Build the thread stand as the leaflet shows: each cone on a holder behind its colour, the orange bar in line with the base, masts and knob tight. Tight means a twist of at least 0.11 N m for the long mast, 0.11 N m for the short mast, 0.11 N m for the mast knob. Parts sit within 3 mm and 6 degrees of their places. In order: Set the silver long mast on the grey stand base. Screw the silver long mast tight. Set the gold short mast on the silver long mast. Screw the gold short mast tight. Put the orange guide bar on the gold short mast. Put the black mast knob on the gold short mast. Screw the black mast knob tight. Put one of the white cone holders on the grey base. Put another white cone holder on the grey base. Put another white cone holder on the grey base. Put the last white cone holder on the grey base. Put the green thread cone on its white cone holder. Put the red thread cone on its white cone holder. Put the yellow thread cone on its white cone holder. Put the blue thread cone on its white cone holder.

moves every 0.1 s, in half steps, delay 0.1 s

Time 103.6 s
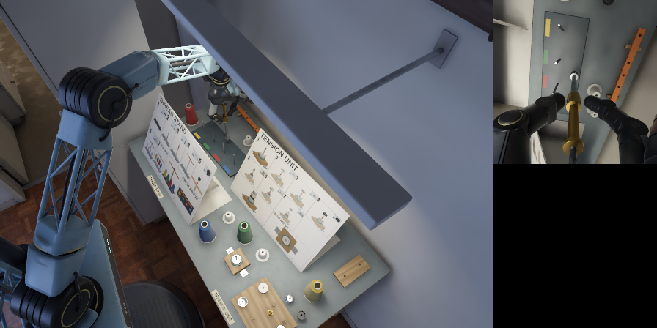C555 R471745474500600500560500580027t500474676i530624658m500524678r470624657e414632384

R500500497500408500500
R498500499500406500500
R500500500500406500500i500502498
R501500498500408500500
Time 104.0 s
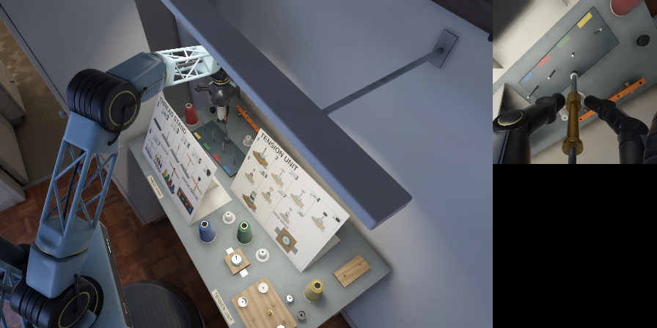C555 R471745474500600500495500600027t500474676i530623658m500524678r470624657e419631381

R500500500500408500500
R500500500500408500500
R500500500500408500500
R498500499500408500500
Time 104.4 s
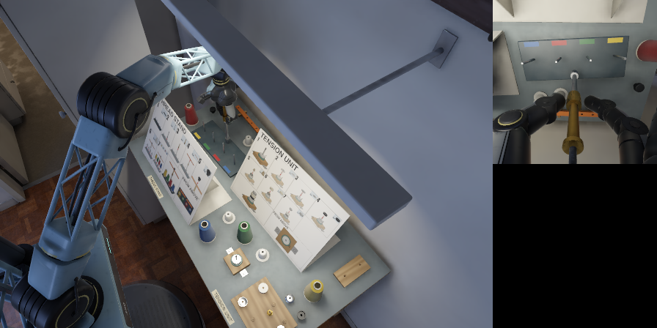C555 R471745474500600500433500574027t500474676i530623659m500524678r470624657e426631378

R501500498500408500500
R501500498500408500500e524504488
R500500500500406500500
R497500500500406500500
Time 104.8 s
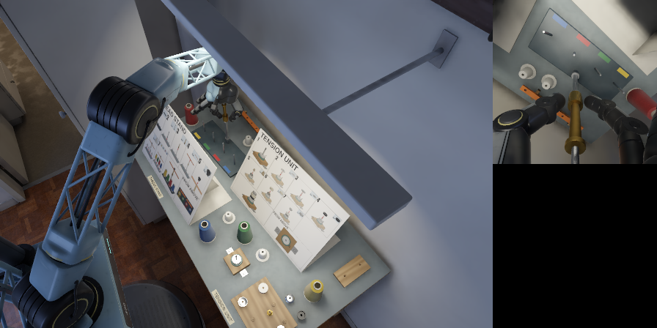C555 R471745474500600500401500515027t500474676i530623659m500524678r470624657e431632375

R500500500500408500500
R501500498500408500500
R501500498500408500500
R498500499499430502500
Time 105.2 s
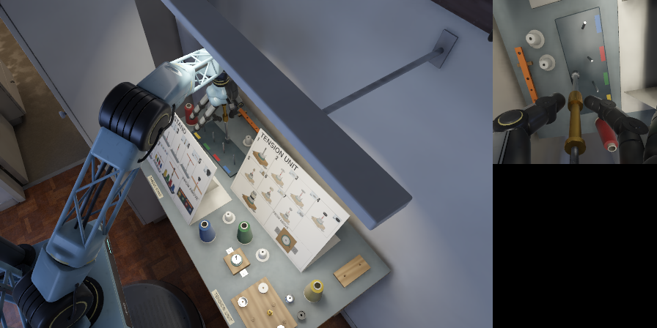C555 R471745474500600500410501456027t500474676i530623659m500524678r470624657e436633372

R498500499499462502500t500501500i500502498m500499500
R500500500500488500500t500505500m500496500
Rt500506500m500495500
R500498500500504500500m500495500
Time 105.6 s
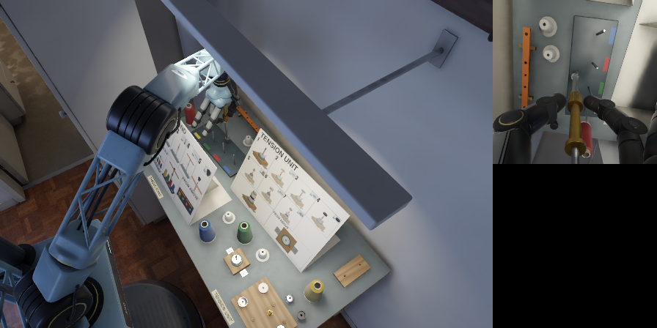C555 R471745474500600500424500435021t500477676i530622660m500521678r470624657e440634371

R500500500500508500500t500504499i500502498m500495499r500499501
R500500500500532500500t500507497i500499501m500489496r500494505
R500498500500566500500t500507497i500494505m500489496r500493506
R499498502500588500500i500492507r500492506
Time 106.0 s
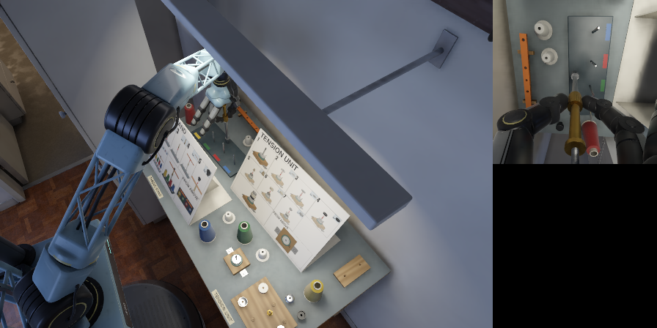C555 R471745474500600500411500455015t500480675i530620661m500519678r470620661e438634372

R500498500500594500500t500506498i500491507m500491497r500492506
R500498500501594498500i500492505r500492506
R500498500501592498500t500505498i500495503m500492497r500492505e463490517
R500498500500592500500r500492505
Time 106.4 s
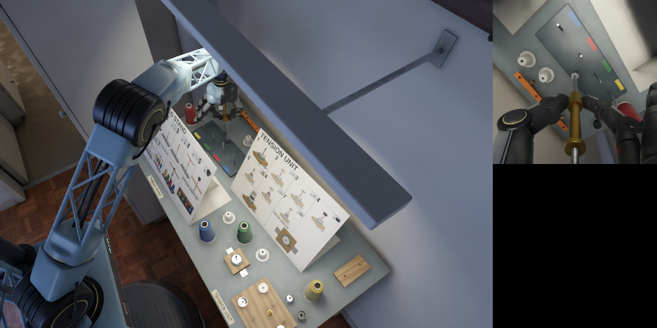C555 R471746474500600500403500523015t500480675i530607671m500518678r470611668e431632375

R500498500500592500500i500502499r500492505
R500498500500592500500r500492505
R499498502500592500500t500506498r500492504
R502498501500594500500
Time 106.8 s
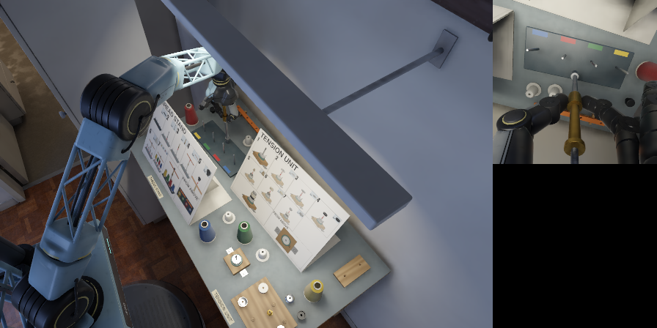C555 R471746474500600500439500579015t500479675i530607671m500518677r470601674e425631378

R500498500500594500500i500501499m500492497r500496502
R500498500500592500500r500496502
R500498500500592500500
R500498500500592500500
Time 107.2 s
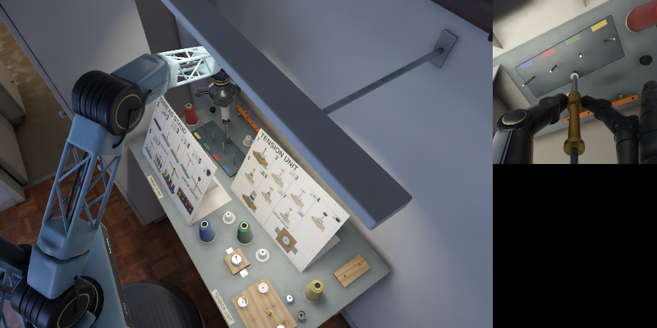C555 R471746474499600500503500600015t500479676i530604673m500518677r470596676e419631381

R500496500501592498500e464500519
R502496501501594498500
R500496500500594500500
R500498500500592500500
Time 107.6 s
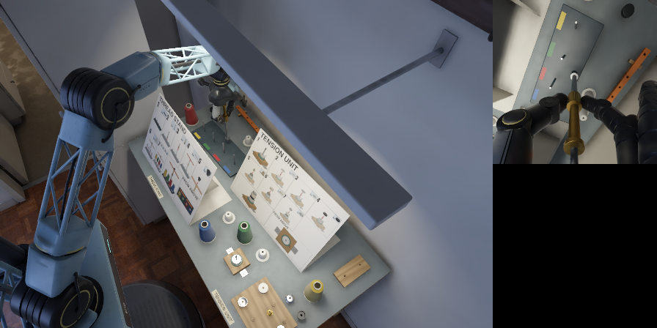C555 R471746474500600500559500581015t500479676i530603673m500518677r470595676e414631384

R500498500500592500500
R500498500500592500500
R502498501500594500500
R500496500500594500500m500494498
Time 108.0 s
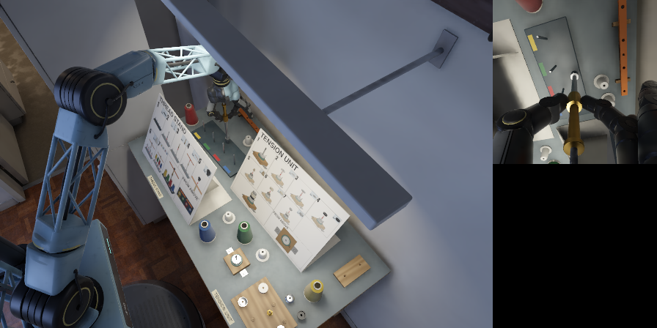C555 R471746474500600500597500525015t500479676i530603673m500517677r470595676e409632387

R500498500500592500500
R500498500500592500500e466510520
R500498500501592498500
R500498500501592498500
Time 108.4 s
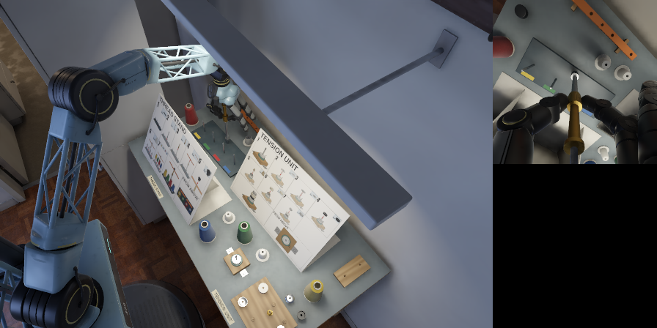C555 R471746474500600500587500450016t500480676i530603673m500518678r470595676e400635392

R500498500500592500500r500501499
R501498498500594500500t500505499
R500498500500594500500
R501498498500592500500i500506496r500502499
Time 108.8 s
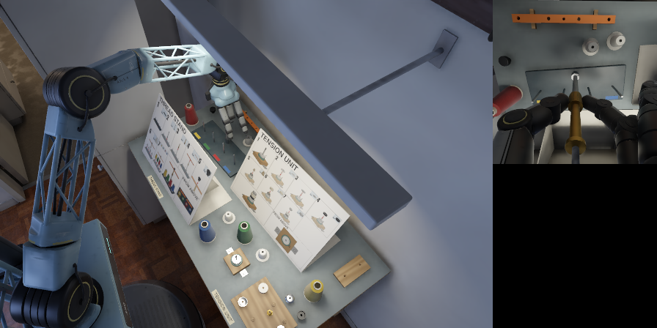C555 R471746474500600500543500410016t500480676i530603673m500519678r470595676e396637395

R501498498500574500500m500493498r500503499
R500498500500544500500t500503498i500507495m500494498r500504498
R500498500500520500500t500503499i500508495r500506497
Rt500502499i500509494m500495498r500507496
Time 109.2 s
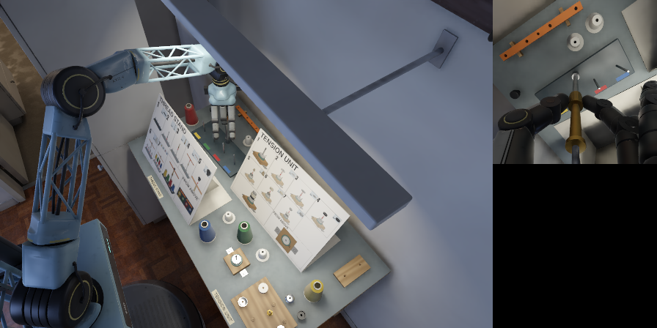C555 R471746474500600500498500400016t500480676i530606672m500520678r470600674e392639398

Ri500509493r500508496
Ri500507495r500507496
Rr500505497
Rm500494498
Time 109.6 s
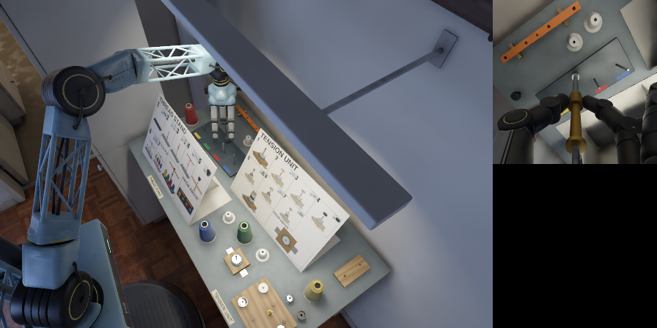C555 R471746474500600500498500400016t500480676i530612668m500520678r470607670e392639398

Rr500501500
R501498498r500499501
Rr500498501
Ri500499500
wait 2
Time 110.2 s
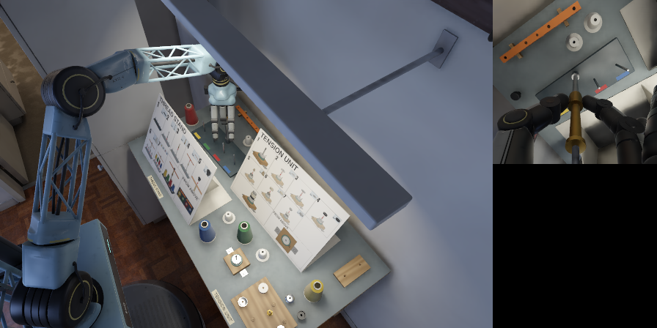C555 R471746474500600500498500400016t500480676i530614666m500520678r470607670e392639397

R500498500500502500500t500501499m500497499e493504503
Rt500501500i500499501m500500501
R500498500500500500500t500499500i500501500m500501500
R500498500500490500500i500499501
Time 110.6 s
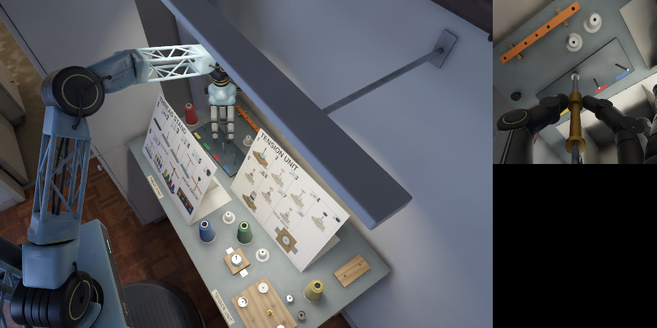C555 R471746474500600500497500400017t500479676i530614665m500520678r470607670e391640398

R498498499500470500500t500498500i500501500m500501499
R500498500500448500500m500502500
R501500498500428500500t500496500m500505500
R501502498500414500500t500496500i500502499m500504500r500503498
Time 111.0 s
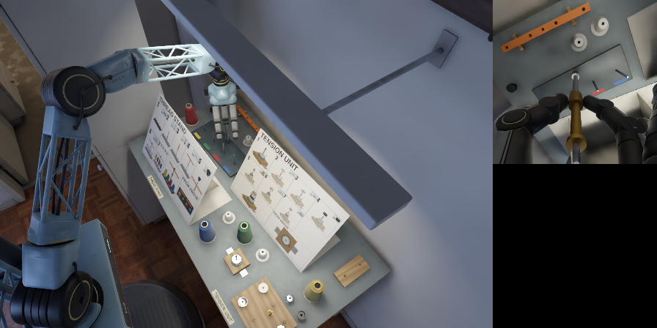C555 R471745474500600500525500403021t500478676i530615665m500522678r470607670e395638396

R500500500500408500500t500496500i500505496m500502500r500510493
R501498498500406500500i500507494r500512492
R501500498500406500500i500505496r500511492e523488485
R498498499500408500500i500505496r500508494
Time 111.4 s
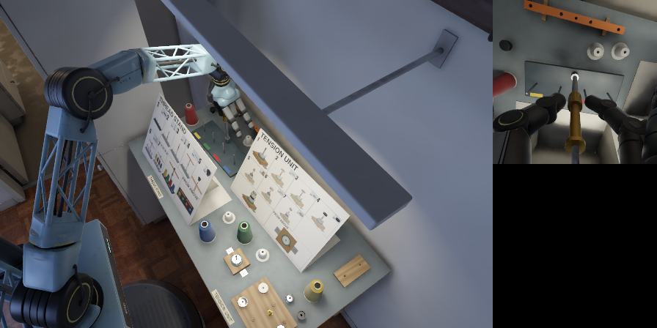C555 R471745474500600500580500440028t500474676i530619662m500525678r470617663e400635392

R497498500500408500500i500505496r500505495
R500500500500408500500i500504496r500504497
R503500500499408502500
R501500498499408502500
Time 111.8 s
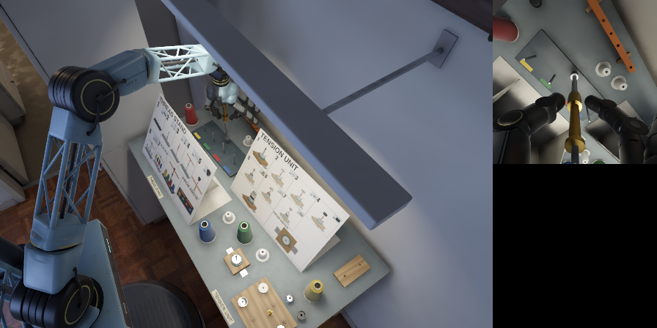C555 R471745474500600500600500504028t500473676i530623658m500525678r470624657e406633389

R500498500500406500500
R498498499500406500500
R500498500500408500500
R501502498500408500500
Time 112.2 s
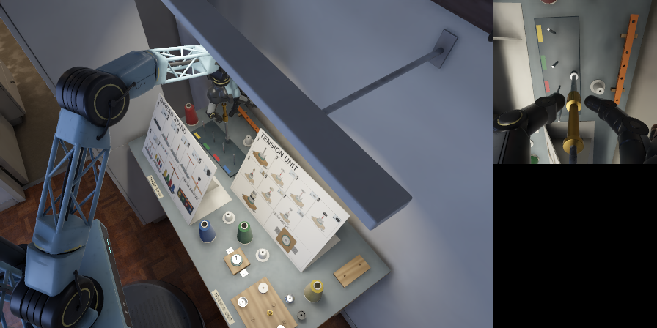C555 R471745474500600500574500567028t500473676i530624657m500525678r470625657e413631385

R500502500500408500500e524498488
R498500499500408500500
R500498500500408500500
R501498498499408502500
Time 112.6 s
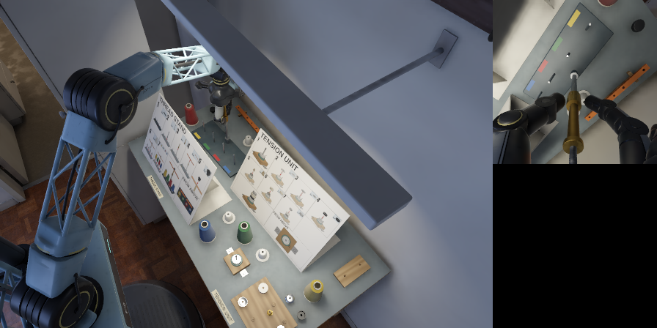C555 R471745474500600500515500599028t500473676i530624657m500525678r470625657e418631382

R501500498499408502500
R500500500500406500500
R500500500500406500500
R500500500500408500500
